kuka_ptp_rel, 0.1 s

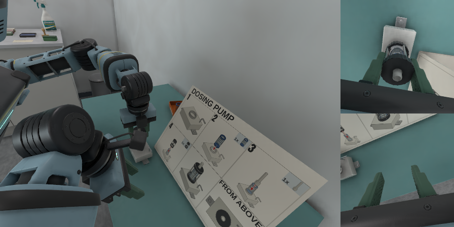R joints 124 54 -61 128 -101 102 66, 496 -235 167, 47 2 -88, 4 -100 0, 50. L joints 141 6 -98 77 -74 88 166, 548 -18 93, 1 1 -100, 99 11 1, 43. Torso joints 264. Base. Camera 477 -435 515, 33 73 -60, 93 -35 9

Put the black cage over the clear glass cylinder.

L: PTP_REL {A1 -0.25, A2 0.00, A3 -0.13, A4 0.09, A5 -0.20, A6 -0.23, A7 0.07}
L: GRIP(33.2)
